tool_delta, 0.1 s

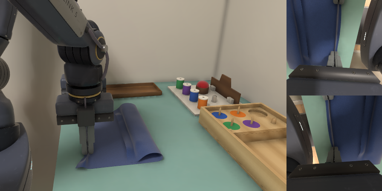R -109 310 448, 0 100 1, 97 0 24, 2. L -145 310 588, 0 100 0, -97 0 -23, 2. Base. Camera 323, 2 37 93, 100 -4 0

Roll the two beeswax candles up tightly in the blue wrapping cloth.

R499501503500500500501 L500500502500500500501 B500500500
